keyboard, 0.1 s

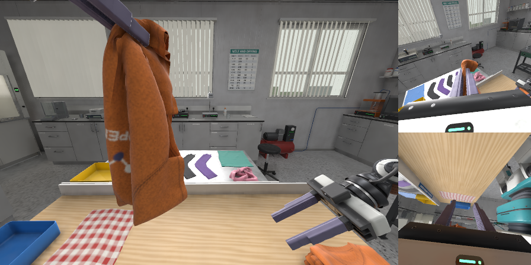R 214 329 245, -80 60 0, 0 0 -100, 54. L -115 -98 296, 41 31 86, 90 0 -43, 9. Base. Head 0 17. Camera 596, 0 30 95, 100 0 0

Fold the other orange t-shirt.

R> a5 r17 w1 j2 x4 L> x2
